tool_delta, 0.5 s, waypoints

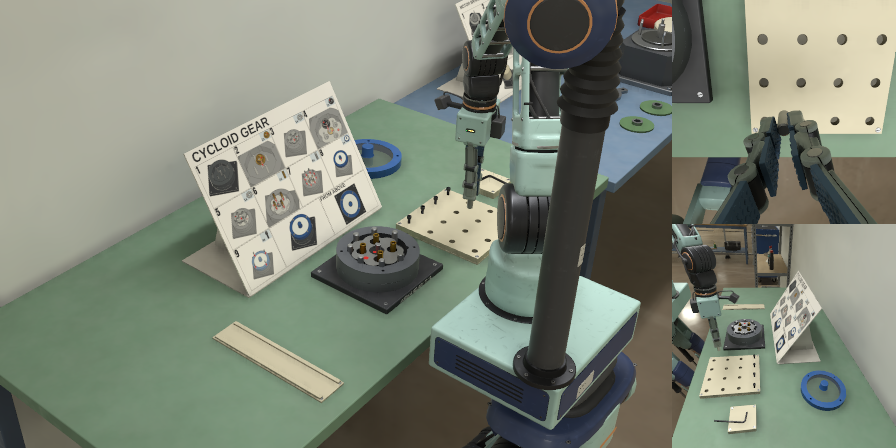R 271 940 1568, 0 100 0, 41 0 91, 11. Base. Camera 1064, 0 55 84, 100 0 0

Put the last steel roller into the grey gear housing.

R572384504501500500489
